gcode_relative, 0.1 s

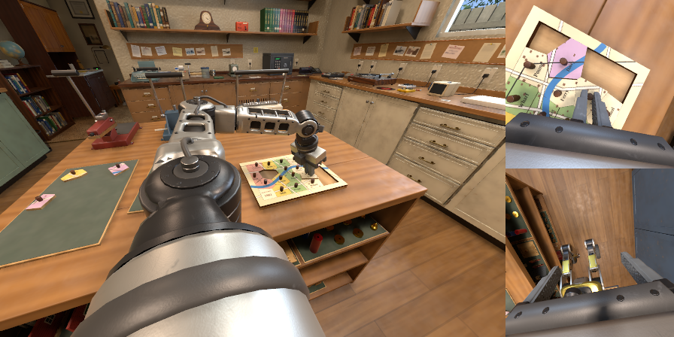R 305 -153 331, 0 0 -100, 0 -100 0, 110. L 422 501 40, 35 9 -93, 26 -97 0, 10. Base. Head 72 35. Camera 67 84 404, 25 78 -57, 95 -31 0

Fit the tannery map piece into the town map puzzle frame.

T2 G91 G1 X0.2 Y0.1 Z-1.5 A0.0 B0.0 C0.0 S0.4
